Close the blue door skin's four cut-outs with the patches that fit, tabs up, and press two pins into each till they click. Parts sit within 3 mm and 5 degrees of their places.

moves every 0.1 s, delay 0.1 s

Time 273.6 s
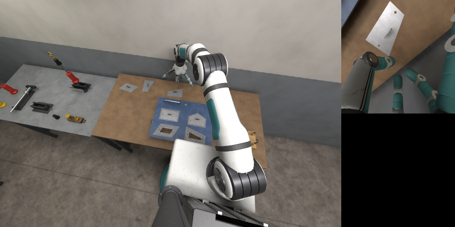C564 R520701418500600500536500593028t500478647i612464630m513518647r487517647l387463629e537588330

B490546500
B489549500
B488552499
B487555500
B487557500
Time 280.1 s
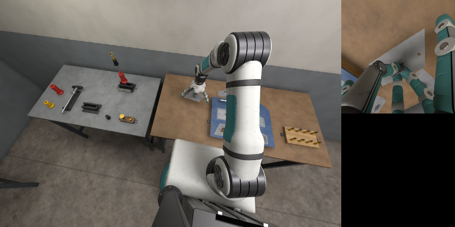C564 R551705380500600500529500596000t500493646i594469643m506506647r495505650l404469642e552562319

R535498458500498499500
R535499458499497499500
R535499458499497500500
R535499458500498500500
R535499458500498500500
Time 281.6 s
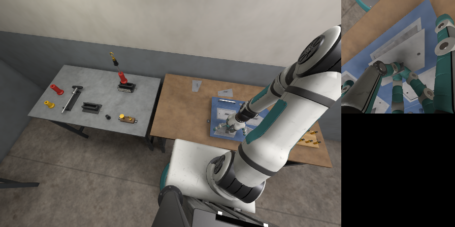C564 R600708320500600500519500598000t500492646i594469643m506506646r495505650l404469642e585547297

R500505499
R500501499
hold
hold
hold
hold
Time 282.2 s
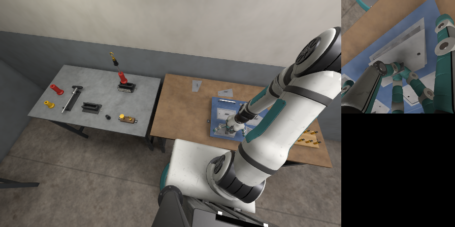C564 R600710320500600500519500598000t500493646i594469643m506506646r495505650l404469642e587549299

R499500500
hold
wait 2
R501503500500498500500
R501507500500496500500
R500509500
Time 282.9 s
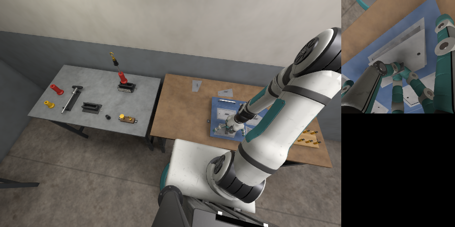C564 R600712321500600500517500598000t500493646i594469643m506506646r495505650l404469642e587550300

R500509499
R500508499
R500506499
R500504500
R501503501
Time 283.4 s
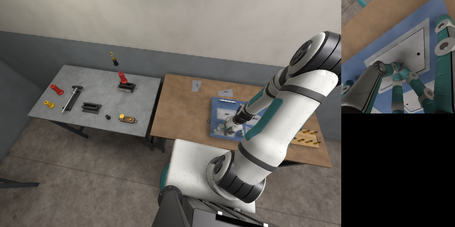C564 R600716320500600500516500599000t500492647i594469643m506505646r495504650l404469642e589554303

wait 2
Rt500509495m493494495r508489493
R500501499t500503499m498498499r503496498
Rt500499500m500501500r500501499
R501499499r499501498
R500492499t500500499m500501499r499502498
R499481500t500500499m500501499
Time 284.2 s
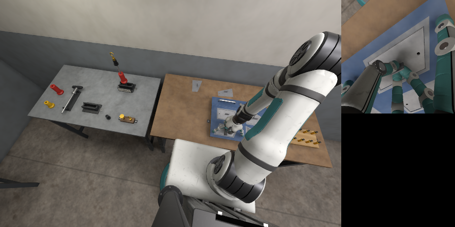C564 R600716321500600500516500599002t500489648i594469643m507506646r494505649l404469642e589554303

R496471507500502500500t500498499m501502500r499503499
R491467517500505500500t500494499i506498496m503506500r496507499l495498496
R484473531500512500500t500491500i511497493m504509501r495509499l491497494
R479482541500519500500t500490500i511497492m505510501r494510500l487496490
R477491546500524500500t500494500i510497493r496507500
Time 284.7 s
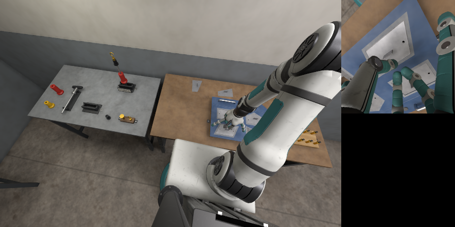C564 R596703329500600500525500597014t500484646i599468640m510511646r491510647l400468640e580545298

R477496547500527500500m502504500l493498494
R477499547501529500500i506498495l493497493
R477499547501529501500
R477499547501529501500l496499496
R477499547501529500500i504499496l498499498
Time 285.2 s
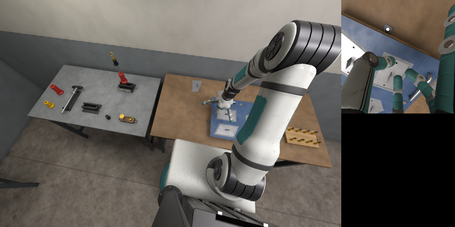C564 R584701354500600499568500574028t500478646i608465633m513518646r487517647l390464632e571549306

R477500547501528500500
R477499547501528500500i503499497
R477499547501529501500l496499496
R477499547501528501500
R477499547501527500500
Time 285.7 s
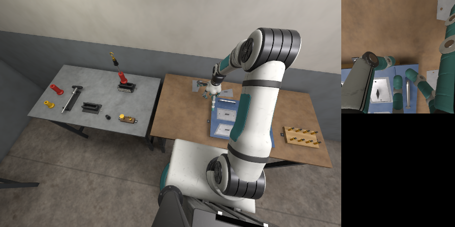C564 R572701380500600500596500529028t500478646i610465632m513518646r487517647l391464632e563559316

R477499546501525500500i504499496l497499498
R479499543501519500500
R482499537501512500500l497499497
R487499527
R492499517l499500499
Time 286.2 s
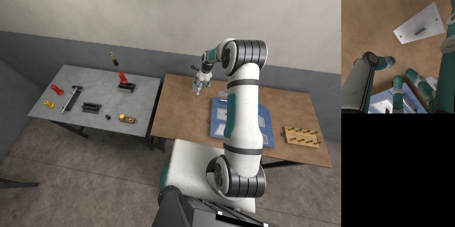C564 R560701404501600500600499491028t500478646i611465631m513518646r487517647l388464630e557573325

R497498508
R500499501500500501500
hold
hold
hold
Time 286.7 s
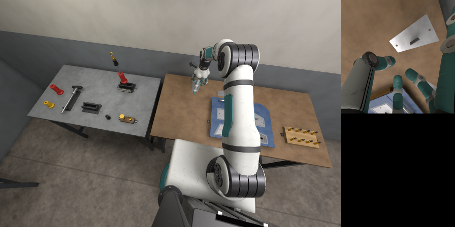C564 R558701409500600499599500489028t500478646i611464631m513518646r487517647l387464629e556577327

hold
hold
R501498499
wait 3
Ri503498496
Ri491502507
Ri490503508
Ri481506513
Ri480507512
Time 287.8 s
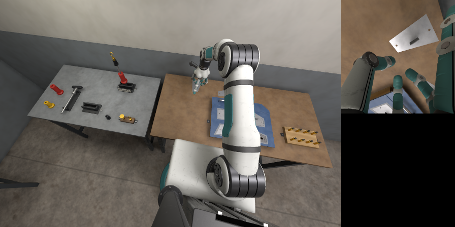C564 R558701409500600500599500490028t500478646i602467638m513518646r487517647l387464629e556577327

hold
Ri492503504
Ri495502502
hold
Ri497501501
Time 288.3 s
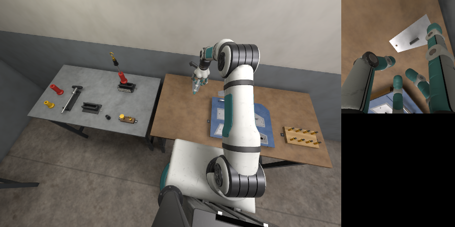C564 R558701409500600500599500490028t500478646i580474651m513518646r487517647l387464629e556577327

Ri495501501
Ri495501501
R501499499i494502501
R502503504i493502501
R503508510i493502501
R504512518i493502500
R505513524i493502500
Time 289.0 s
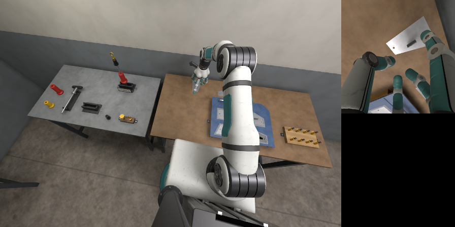C564 R559703412500600499599500490028t500478646i568478653m513518646r487517647l387464629e557580329

R506517523i493502499
R505520517501501500500i493503499
R503519508i492503499
R501514501i492503498
R501507499i492503498
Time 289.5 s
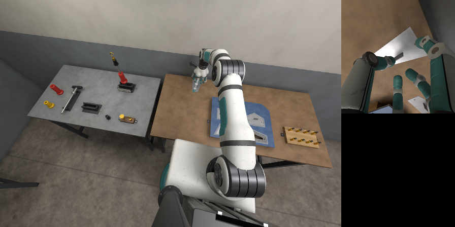C564 R561713421500600500599500489028t500478646i557482652m513518646r487517647l387464629e558597334

R500503499i492502498
Ri492502497
Ri493502497
Ri495502497
hold
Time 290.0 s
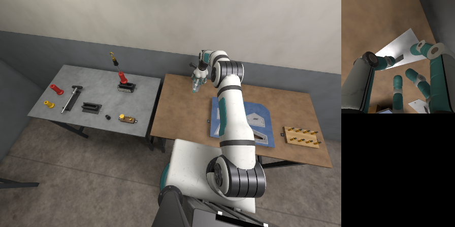C564 R561715422500600500599500489028t500478646i544485648m513518646r487517647l387464629e558599334

R501499498
R501503499
R501508499
R500513499
R500513499
R500513499
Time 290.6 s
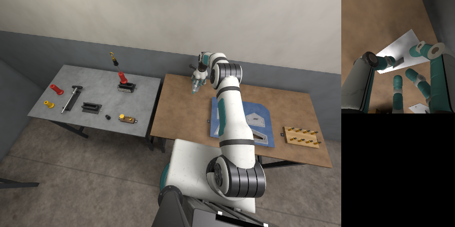C564 R560719422500600500599500489028t500478646i543486646m513518646r487517647l387464629e558602334

R501511499
R501508499
R501505498
R501502499
hold
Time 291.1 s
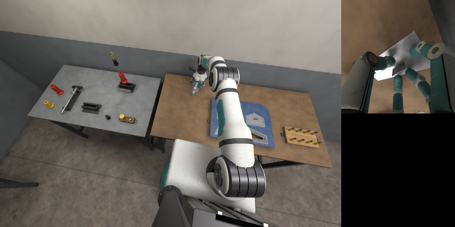C564 R561724422500600500599500489028t500478646i543486646m513518646r487517647l387464629e558607335

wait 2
Rt500506499m498497500r502497500
Rt500506500m496494497r505494497
Rt500506500m495494497
Rt500507499m495494496r505494496
Rt500508498m496495497r504494496
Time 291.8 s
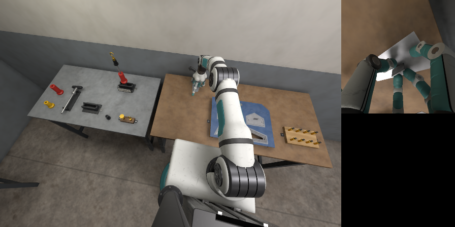C564 R561725422500600500599500489016t500484646i543486646m510513644r491513645l387464629e558607335

Rt500509497m496495497r504495497
Rt500509496m497495498r504495497
Rt500510495m496496497r504496497
Rt500510495m496496497r504495497
Rt500510495m496495497r505495496
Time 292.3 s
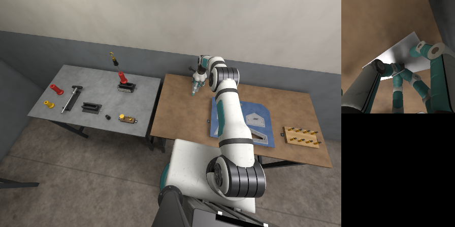C564 R561725422500600500599500489002t500494644i543486646m507508642r494508642l387464629e558607335

Rt500509494m495495496
hold
R500497498
R500489498
R501478498
R504465495500499500500
R509457489500497500500
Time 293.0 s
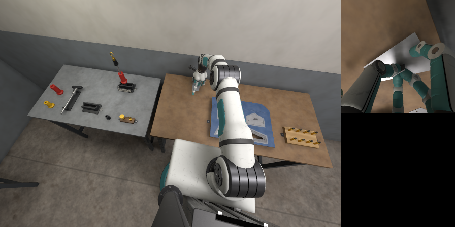C564 R561720421500600500599500489001t500495644i543486646m506508642r494508642l387464629e558603334

R518458478500493500500
R526466467500489500500
R532478460500486500500
R535488457499483500500
R536495456499481500500
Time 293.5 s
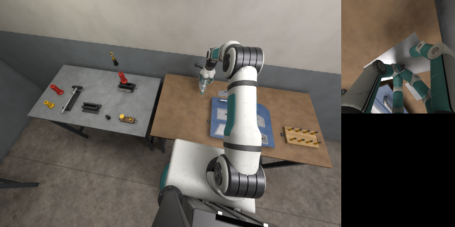C564 R571703409500600501600500504001t500495644i543486646m506508642r494508642l387464629e563578327

R535498456499481500500
R536499455499481500500
R536499455500481500500
R536499455500481500500
R536499455499481499500
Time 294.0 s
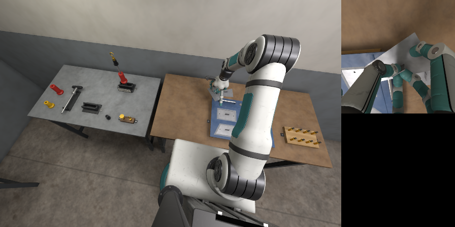C564 R589702385500600501592500538001t500495644i543486646m506508642r494508642l387464629e572564318

R536499455499480499500
R536499455500480500500
R536499455500481500500
R536498456500481500500
R536499456499481500500
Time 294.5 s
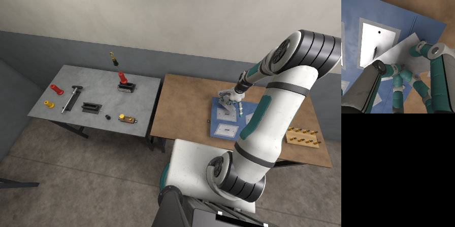C564 R608702362500600501573500568001t500495644i543486646m506508642r494508642l387464629e583556308

R536499455499481499500
R535499456500480499500
R535499455500480500500
R535499455499481500500
R536499456499482499500
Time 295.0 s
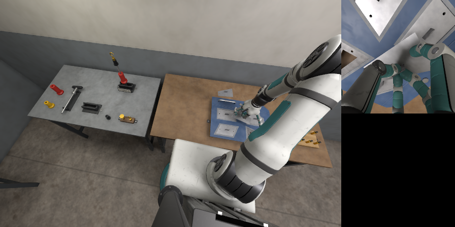C564 R626702338500600501544499590001t500495644i543486646m506508642r494508642l387464629e594552296

R535500456500485499500
R534503456500488500500
R531508460499493500500
R526513467499496499500
R515515481
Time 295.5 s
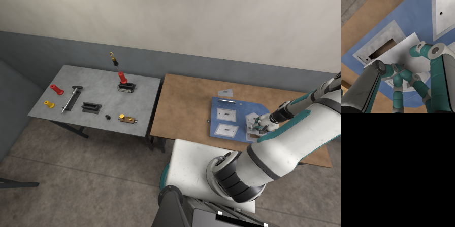C564 R644704315499600501521500598001t500495644i543486646m506508642r494508642l387464629e605552285

R505515493
R500511499
R499506500
R499501500
hold
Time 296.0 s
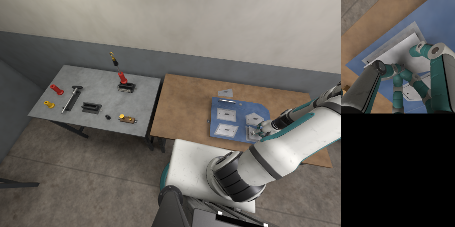C564 R649710310500600500519500598001t500495644i543486646m506508642r494508642l387464629e610557285

hold
R499499499
hold
R498500499
hold
R498499499
hold
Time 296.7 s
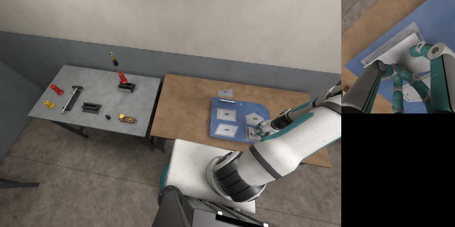C564 R648711310500600500519500598001t500495644i543486646m506508642r494508642l387464629e610557285

hold
R498502499500499500500
R496506499500498500500
R496508499500498500500
R498509499
R500507499
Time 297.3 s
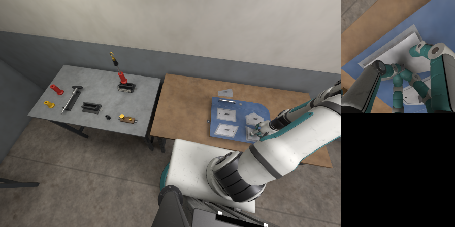C564 R647713310500600500517500599001t500495644i543486646m506508642r494508642l387464629e611558286

R500506499
R499504499
R498502498
hold
R499501499
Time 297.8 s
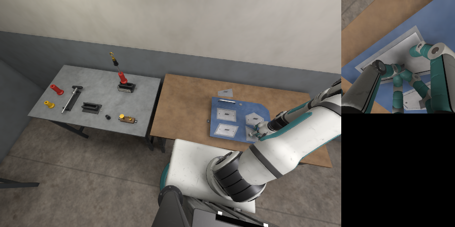C564 R647716310500600500517500599001t500495643i543486646m506509642r494508642l387464629e613561287

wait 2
R499502499t500504497m498497498r502497498
Rt500500501m500499500r500499500
Rt500499500m500501500r500501500
R499500499m500501500r500501500
R499491498t500499499m500501500r500501500
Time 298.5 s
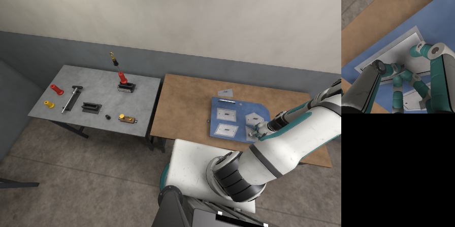C564 R647717310500600500517500599003t500494644i543486646m507509643r493509643l387464629e613561287

R500480499t500498500i504499501m501501500r499501500
R508468500t500488502i531490502m505506502r496506502
R518463500t500488502i546485498m505507503r495507503
R535471502500501500500t500490502i547485492
R548484503i534489488m502503502r498503502
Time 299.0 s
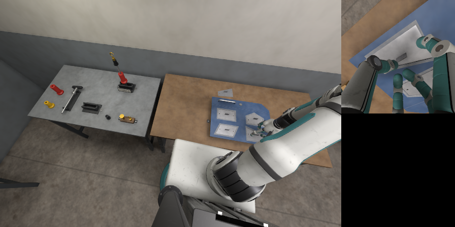C564 R651705310501600500517500599018t500484645i568478649m510514644r490514644l387464629e609554283

R551494504500502501500i520493490m501501501
R546498503i517494489m500500501r500500501
R533499502i512496491
R520499501i508498493
R509498500i503499497
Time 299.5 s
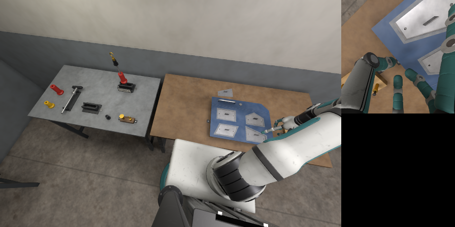C564 R674701312499600500519500598026t500480646i609464632m512517647r488517647l387464629e616561281

Ri504499496
Ri504499496
hold
Ri504499496 B500499500
B499492500
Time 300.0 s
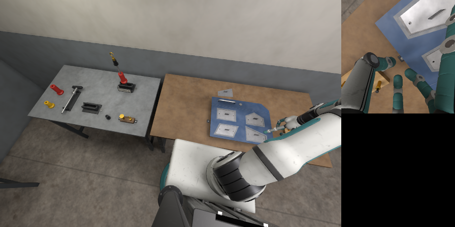C564 R677701312500600500519500598025t500480646i610465632m512517647r488517647l387464629e617562281

B499479500
B498465500
B498455500
B497451501
B497453501
